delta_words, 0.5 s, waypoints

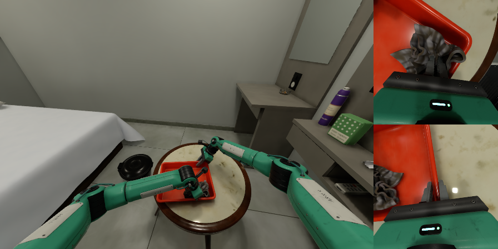R 75 675 587, -57 82 -5, -5 3 100, 17. L 68 688 383, 32 94 13, 40 -1 -92, 9. Base. Head 0 32. Camera 1183, 0 53 85, 100 0 0

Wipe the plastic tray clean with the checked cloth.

R down 1 away 3 tipaway 2 cw 1 close 17 L left 110 down 20 near 10 tipaway 1 tipright 3 close 4 B500500500
